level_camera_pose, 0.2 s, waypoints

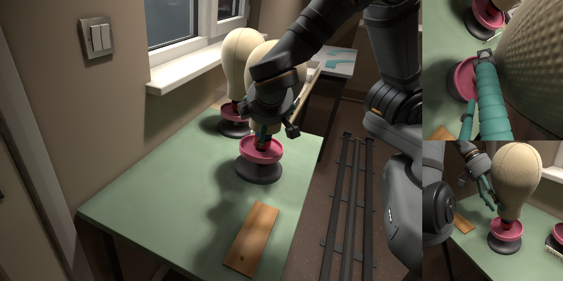R 169 358 662, 17 71 68, 20 -70 69, 109. Camera 546, 2 54 84, 100 -4 0
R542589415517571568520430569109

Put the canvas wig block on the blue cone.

R542593415517571568520430568090
